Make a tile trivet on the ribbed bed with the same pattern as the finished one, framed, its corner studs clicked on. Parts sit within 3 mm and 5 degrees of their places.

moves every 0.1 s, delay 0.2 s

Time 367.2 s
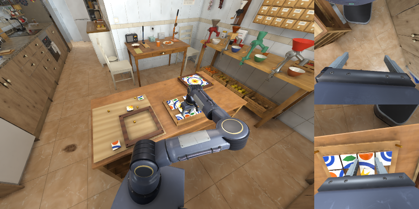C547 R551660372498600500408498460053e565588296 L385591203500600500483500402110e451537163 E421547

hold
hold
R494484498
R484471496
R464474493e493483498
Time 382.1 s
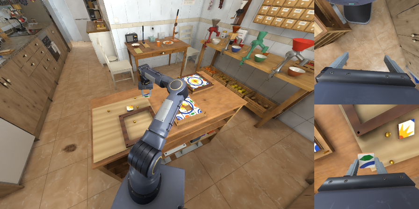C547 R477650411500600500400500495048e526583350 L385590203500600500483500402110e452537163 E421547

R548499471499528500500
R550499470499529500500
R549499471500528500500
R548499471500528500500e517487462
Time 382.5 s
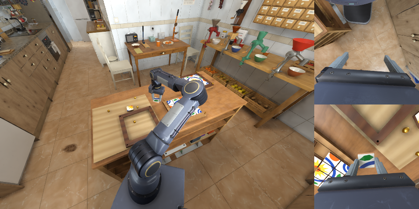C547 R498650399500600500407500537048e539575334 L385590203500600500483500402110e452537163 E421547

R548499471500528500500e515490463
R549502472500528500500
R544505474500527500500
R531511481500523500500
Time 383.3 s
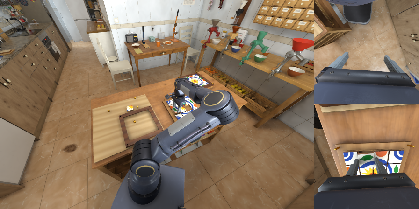C547 R534654379500600500459500591048e550567308 L385590203500600500483500402110e451537163 E421547

hold
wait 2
R499499500
hold
hold
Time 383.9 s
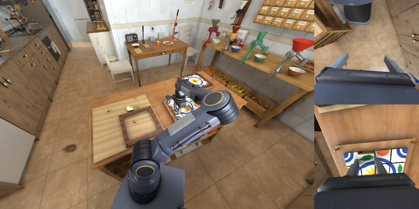C547 R535656379500600500462500592048e550567308 L385590203500600500483500402110e451537163 E421547

hold
R499503499
R499507499
R499509500
R500507500501500499510
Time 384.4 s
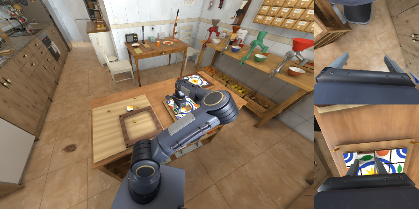C547 R534656379500600500462500592048e550567309 L385590203500600500483500402110e451537163 E421547

R500504499501500499508
R500500499500500500500
hold
hold
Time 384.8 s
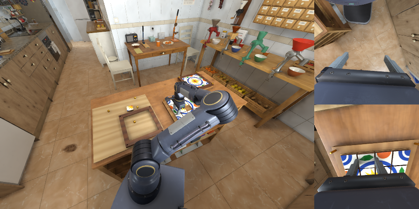C547 R534660379501600500462500592050e550568310 L385590203500600500483500402110e451537163 E421547

hold
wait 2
R492486500e497495498
R482475501e491488498
R463480504e485486508
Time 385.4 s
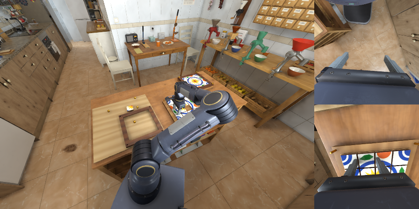C547 R534659379500600500462500592056e550569310 L385590203500600500483500402110e451537163 E421547

R445491506500501500500e481489520
R434497508500501500500e477491527
R435499508500501500500e475493530
R435500508500501500500e474495532
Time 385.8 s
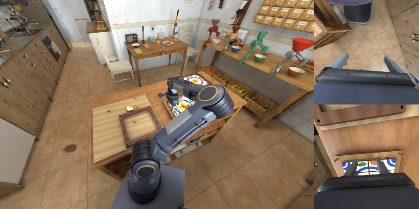C547 R519652381500600500462500592056e544563313 L385590203500600500483500402110e451537163 E421547

R435499508500501500500e473498533
R435499508500501501500e471502533
R436499507500501501500e471505532
R435499507501501500500e469509534
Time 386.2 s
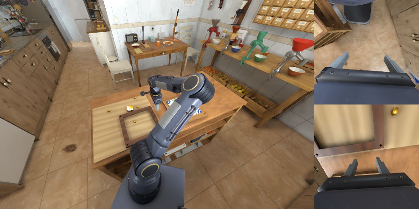C547 R491652384501600500464501593056e533561327 L385591203500600500482500402110e452537163 E421547

R435499508501501500500
R436502508500501501500
R438505507500501501500
R454511504
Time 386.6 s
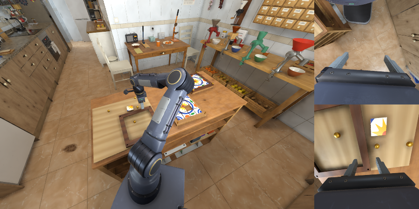C547 R463652387501600500465500594056e519565341 L385590203500600500483500402110e452537163 E421547

R469514503501501500500
R486509501
R496503499
hold
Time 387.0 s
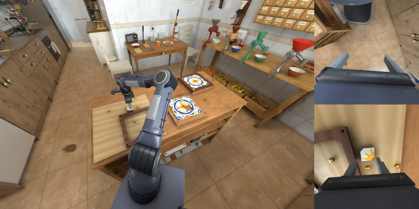C547 R443657389501600500467501594056e506573352 L385590203500600500483500402110e452537163 E421547

hold
hold
hold
R501498499
R502498499
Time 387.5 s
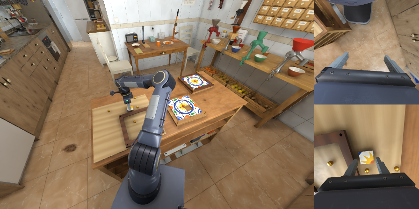C547 R441658389501600500467500594056e505574353 L385590203500600500483500402110e452537163 E421547

hold
hold
hold
R500507498500499501500
R500514498
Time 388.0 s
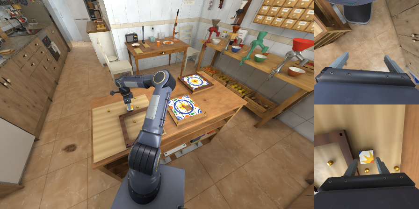C547 R442658389501600500467500594056e506573353 L385590203500600500483500402110e452537163 E421547

R500515498
R500510498
R501504499
hold
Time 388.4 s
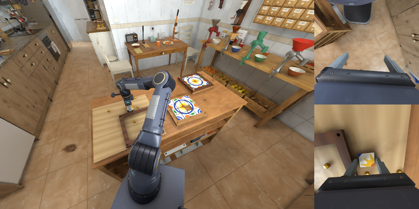C547 R441663389500600500466500594056e506576354 L385590203500600500483500402110e452537163 E421547

R501499499
R500499499500500500483
hold
hold
hold
